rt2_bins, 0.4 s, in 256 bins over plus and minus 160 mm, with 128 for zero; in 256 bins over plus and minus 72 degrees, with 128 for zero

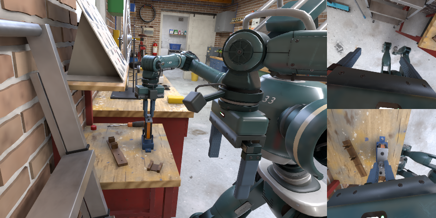R 425 -242 145, 0 0 -100, -96 -28 0, 17. L 320 266 227, 0 0 -100, 0 -100 0, 110. Base. Camera 493 573 444, -15 -94 -32, -99 13 6

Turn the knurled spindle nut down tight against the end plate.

0 128 128 128 128 128 63 181 128 128 128 128 128 128 0 128 128 128
